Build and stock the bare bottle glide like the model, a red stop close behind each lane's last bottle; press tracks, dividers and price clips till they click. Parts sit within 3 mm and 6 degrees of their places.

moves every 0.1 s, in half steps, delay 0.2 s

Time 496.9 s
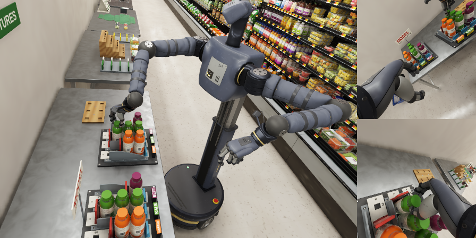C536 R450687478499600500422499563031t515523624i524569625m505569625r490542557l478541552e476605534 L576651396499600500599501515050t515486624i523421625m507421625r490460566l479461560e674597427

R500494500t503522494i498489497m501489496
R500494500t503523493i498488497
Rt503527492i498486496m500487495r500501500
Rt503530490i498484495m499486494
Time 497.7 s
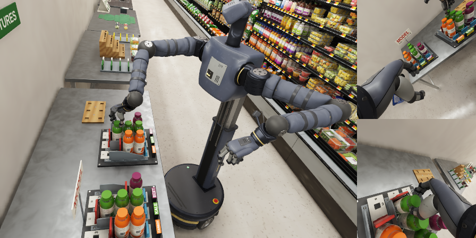C536 R450687478500600500422499563031t516523624i524569625m506569625r490543556l478542551e476605534 L576651396499600500599501515050t515486624i523421625m507421625r490460566l479461560e674597427

R497494507
R497496507
hold
hold
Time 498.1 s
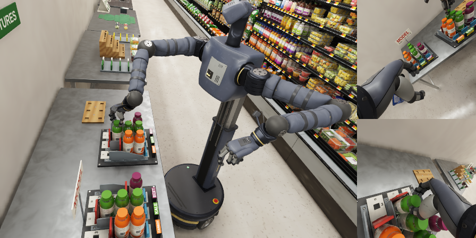C536 R450686479500600500422499562031t516523624i524569626m505569625r490543556l478542551e475604536 L576651396499600500599501515050t515486624i523421625m507421625r490460566l479461560e674597427

R500502500
hold
hold
hold
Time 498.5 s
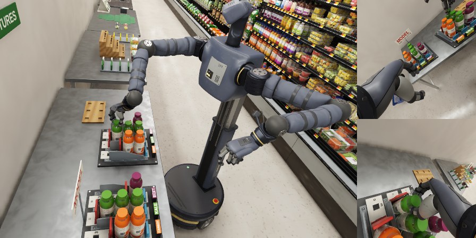C536 R450687479500600500422499562031t516523624i524569626m505569625r490543556l478542551e475605536 L576651396499600500599501515050t515486624i523421625m507421625r490460566l479461560e674597427

hold
R502498501
R502500501
R502502501
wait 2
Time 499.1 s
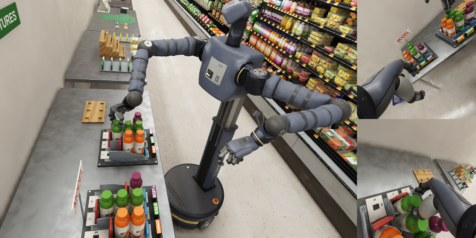C536 R450687479499600500422499562031t516523624i524569626m505569625r490543556l478542551e475605535 L576651396499600500599501515050t515486624i523421625m507421625r490460566l479461560e674597427

Rt502530490
hold
R499504502t501523494i498487497m500488496
Rt500508498i499496499m500496499
R499502502t500499500i500501500m500501500
Rt500498500i500502500m500503500
Rt500498500i500503500m500504500
Rt500497500i500504500m500504500
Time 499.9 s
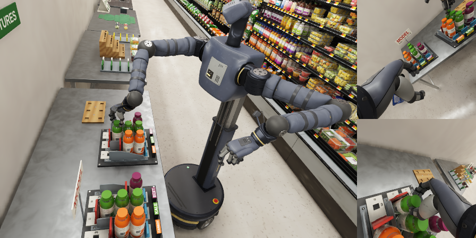C536 R450687479499600500422499562035t516521624i524571626m505570625r490543556l478542551e475605536 L576651396499600500599501515050t515486624i523421625m507421625r490460566l479461560e674597427

Rt500489500i500511500m500511500r500498504l501498502
Rt500486500i500512500m501511500r500499503l501497503
R500496500i500508500m501509500r500498507l500498505
R500480500t500497500r500500504
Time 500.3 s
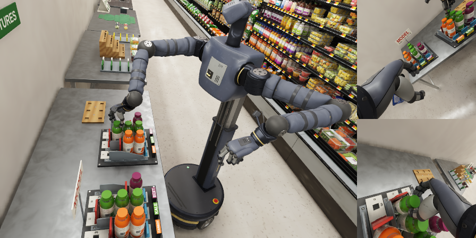C536 R450687479500600500422499562055t516511624i524581626m505580625r490542559l479540553e475605536 L576651396499600500599501515050t515486624i523421625m507421625r490460566l479461560e674597427

R504462500t500502500r500500504l500500502
R524456504498502499500r500500502l501500502
R548460511498504499500r500500502
R557476510501502498500r500500502e499476508
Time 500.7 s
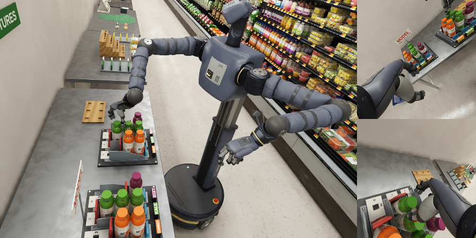C536 R452681479500600500422500562060t516509624i524584626m506584625r490541563l478539557e475601537 L576651396499600500599501515050t515486624i523421625m507421625r490460566l479461560e674597427

R555494505501496498500l500500502e502488496
R541508501r500499501e502500495
R523512497r500499501e502506495
R511512500e502508496
